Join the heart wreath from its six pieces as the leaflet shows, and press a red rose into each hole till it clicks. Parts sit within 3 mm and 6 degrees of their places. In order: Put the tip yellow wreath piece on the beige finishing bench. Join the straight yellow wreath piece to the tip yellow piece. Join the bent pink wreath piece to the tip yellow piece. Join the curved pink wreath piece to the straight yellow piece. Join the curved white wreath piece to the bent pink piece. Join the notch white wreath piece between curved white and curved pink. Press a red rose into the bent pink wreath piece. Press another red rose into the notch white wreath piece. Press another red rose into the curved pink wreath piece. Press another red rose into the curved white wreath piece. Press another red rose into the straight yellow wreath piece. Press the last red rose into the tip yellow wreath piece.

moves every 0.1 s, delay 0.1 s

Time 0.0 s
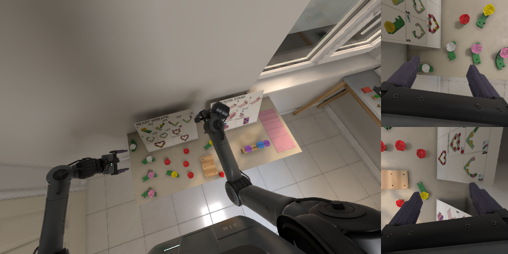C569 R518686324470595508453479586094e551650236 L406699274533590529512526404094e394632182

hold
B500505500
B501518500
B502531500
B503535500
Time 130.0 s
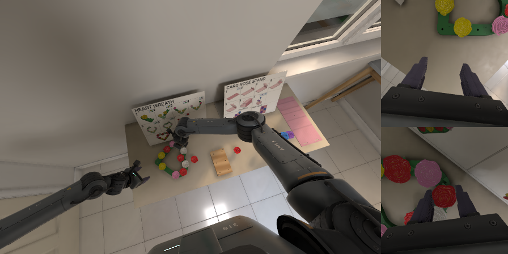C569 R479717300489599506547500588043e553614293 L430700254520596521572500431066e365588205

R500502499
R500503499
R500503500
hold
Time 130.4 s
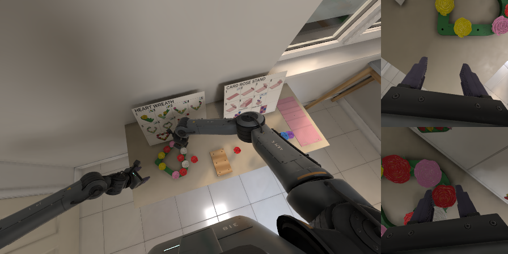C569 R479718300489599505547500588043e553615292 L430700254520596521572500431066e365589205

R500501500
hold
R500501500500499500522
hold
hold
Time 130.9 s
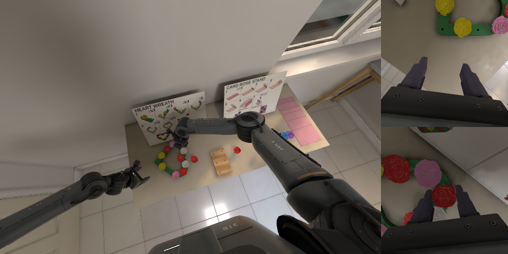C569 R479718300489599505546501589043e553615292 L430700254520596521572500431066e365589205

hold
hold
hold
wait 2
R501489500501502501500 L491501498
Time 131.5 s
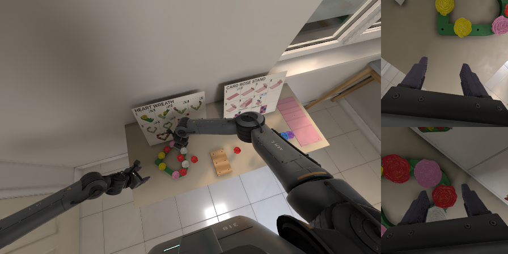C569 R479718300489599505546501589065e553615292 L430700254520596521572500431066e365589205

R504479500501505501500 L481501495e495490488
R518477499501510501500 L471500491
R533481497501514502500 L463499489
R546490495501516502500 L464500488
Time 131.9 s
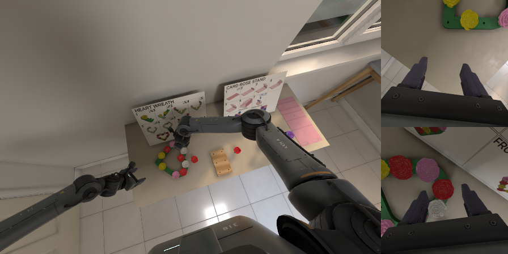C569 R482711300488599508553500585065e559613295 L422700252520596521572500431066e364585200

R551498494501517502500 L467501490
R552500495502518502500 L474500493
R553501495502518502500 L481500495501500500500
R552501495502517502500 L489500497
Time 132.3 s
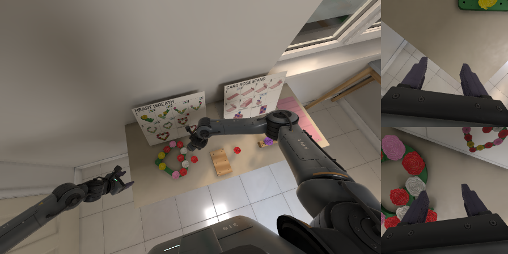C569 R504708298487598513573500568065e583612293 L408700248520596521572500431066e362581189

R552500495503517501500e547490485 L495501498
R552500496503518501500e545488483 L498501500
R552500496502517501500e545487480 L499500500
R553500495503517501500e543486477
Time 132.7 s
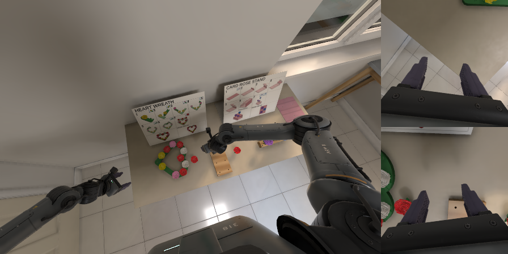C569 R527708296490597521589500545065e604608285 L404700247520596521572500431066e362580187

R552500495503517501500e540483476
R552501495503517501500e538481475
R552500495503517501500
R550500495503516500500
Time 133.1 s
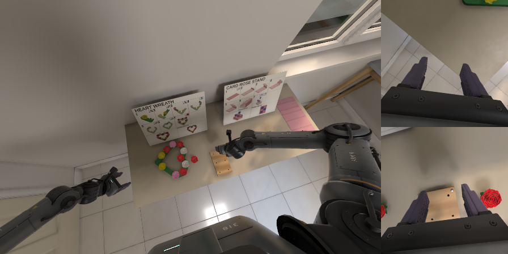C569 R551708294494596527598500520065e623601275 L404700247520596521572500431066e362580187

R545500496503515500500
R535500496502512500500
R527500497501508500500
R516500499501505500500
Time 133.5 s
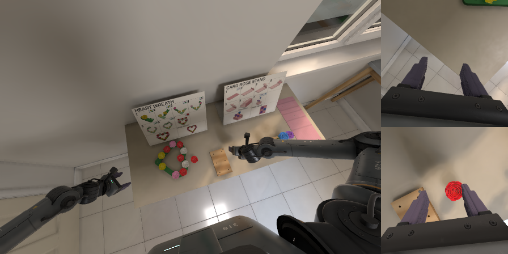C569 R570708291501595531600500498065e633593265 L404700247520596521572500431066e362580187

R508500500
R502500500
hold
hold
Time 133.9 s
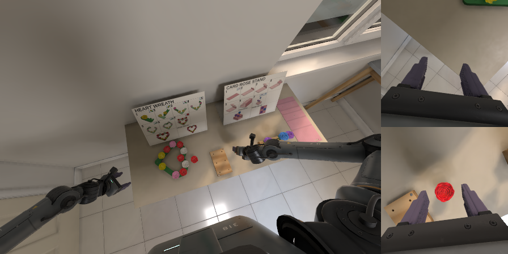C569 R575708291502595532600500493065e635591263 L404700247520596521572500431066e362580187

R499509501
R498519501
R497522500
R499520500
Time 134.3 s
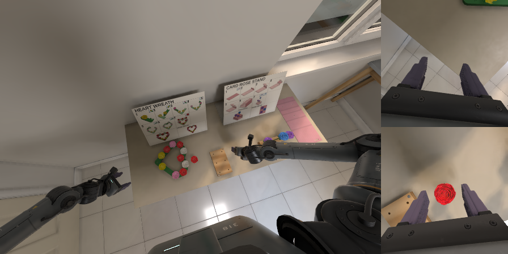C569 R574713291502595532600500493065e634594264 L404700247520596521572501431066e362580187

R501514500
R500507500
R500502500
R500501500
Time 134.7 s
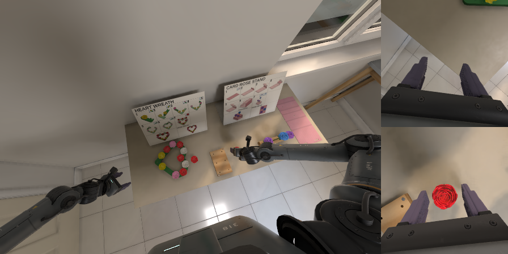C569 R574719291502595532600500493065e631598265 L404700247520596521572500431066e362580187

hold
hold
R500500500500500500460
R500500500500500500460
R500500500500500500460
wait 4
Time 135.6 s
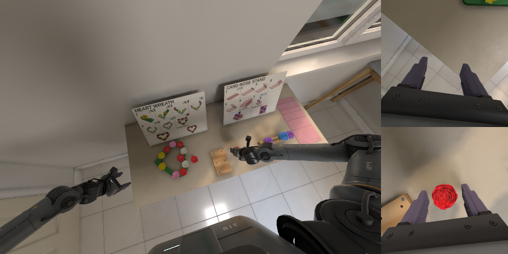C569 R574719291502595532600500493063e631598265 L404700247520596521572500431066e362580187

R500499500500500500460
R500499500500500500490
R500500501500500500490
R500499500500500500490
R499490500500499500500
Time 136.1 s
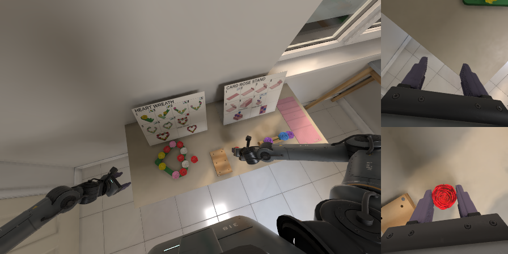C569 R574719291502595532600500493044e631598265 L404700247520596521572500431066e362580187

R497479500500496500500
R488472497500490500500
R477471493500485500500
R465481490500483500500e495500508
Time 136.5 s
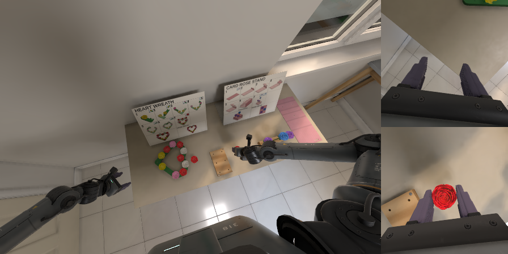C569 R572710291500595532600500501044e634594264 L404700247520596521572500431066e362580187

R457492488500483500500e486511515
R453498487500483500500
R454500487500483500500
R455501487500483500500
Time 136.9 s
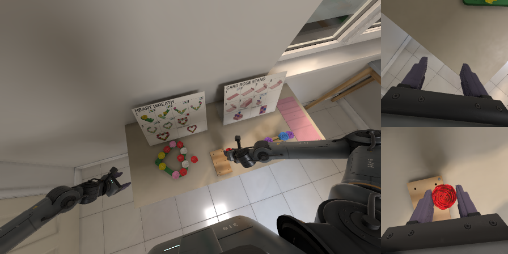C569 R554705286492595531596500527044e629597269 L404700247520596521572501431066e362580187

R455501487500483500500
R454500486499483501500 L500500500
R454500486499483500500
R455500487500483500500e465518518
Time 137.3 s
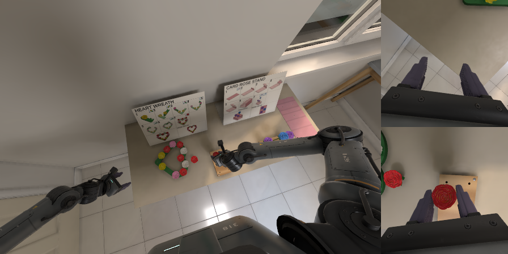C569 R534705280483595527585500552044e618607276 L404700247520596521572501431066e362580187

R455500487500483500500
R455500486500483500500
R455499486500483500500
R455499486500483500500
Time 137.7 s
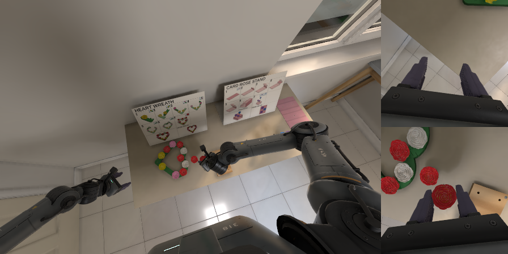C569 R513705274477595522569500573044e602614283 L404700247520596521572500431066e362580187

R455500487500483500500
R455501486500483500500
R456500486499483500500
R457499487499484500500
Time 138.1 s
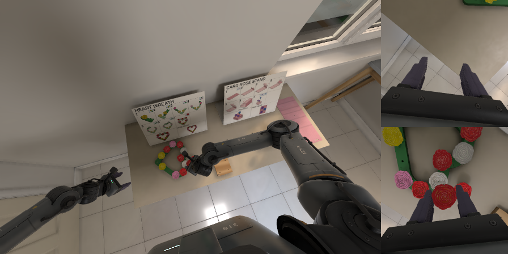C569 R493705268472595516547499588044e583620287 L404700247520596521572501431066e362580187

R460499488500485500500
R468500489500488501500
R476500492500491501500
R486500496500495500500
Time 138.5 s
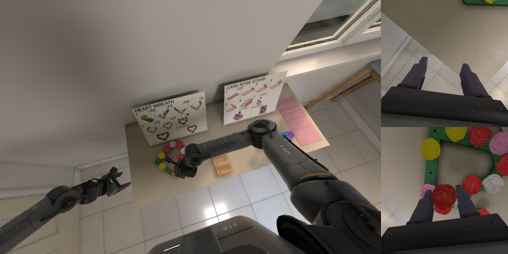C569 R476705262469595508526500597044e566622288 L404700247520596521572501431066e362580187

R493499498500498500500
hold
R500500500
hold
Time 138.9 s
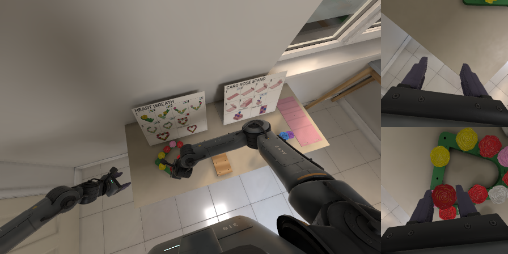C569 R472705261468595507521500598044e562622288 L404700247520596521572500431066e362580187

hold
R491503498
R482505495
R478508493
